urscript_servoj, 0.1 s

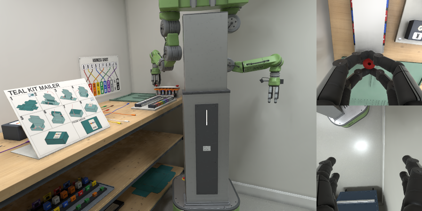R joints 98 -45 68 76 138 122 67, 40 -479 37, 0 0 -100, 89 -46 0, 126, tips 18 -74 147, 18 74 147, -18 74 147, -18 -74 147. L joints 19 -11 63 58 54 -141 16, 479 335 113, 0 0 -100, -94 34 0, 0, tips 19 2 146, 18 -5 146, -18 -3 145, -18 5 146. Torso joints 812. Base. Camera -1508 200 370, 97 6 -22, 5 -100 -5
servoj([1.7141, -0.7907, 1.1803, 1.3319, 2.4020, 2.1369, 1.1713]) # right
rq_move(0) # right
set_thumb([0.018, -0.074, 0.147]) # right
set_index([0.018, 0.074, 0.147]) # right
set_middle([-0.018, 0.074, 0.147]) # right
set_ring([-0.018, -0.074, 0.147]) # right
servoj([0.3302, -0.1994, 1.0937, 1.0200, 0.9493, -2.4578, 0.2706]) # left
rq_move(255) # left
set_thumb([0.019, 0.002, 0.146]) # left
set_index([0.018, -0.005, 0.146]) # left
set_middle([-0.018, -0.003, 0.145]) # left
set_ring([-0.018, 0.005, 0.146]) # left
set_torso([0.812])
set_base([0.000, 0.000, 0.0000])

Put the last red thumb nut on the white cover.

servoj([0.3328, -0.1699, 1.0259, 1.0818, 0.9886, -2.5063, -0.1742]) # left
set_thumb([0.019, -0.006, 0.142]) # left
set_index([0.018, 0.009, 0.139]) # left
set_middle([-0.018, 0.009, 0.139]) # left
set_ring([-0.018, -0.009, 0.140]) # left
